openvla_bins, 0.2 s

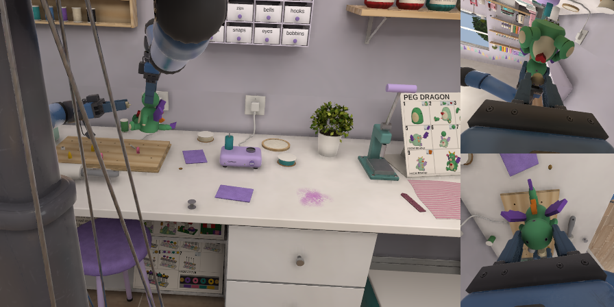R -273 -192 1319, -18 90 39, 7 41 -91, 59. L -367 -168 1325, 99 -13 0, -4 -33 94, 26. Base. Camera 626, 4 -91 -42

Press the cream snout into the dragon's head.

128 128 128 128 128 128 134 141 125 127 141 130 116 1 128 128 128
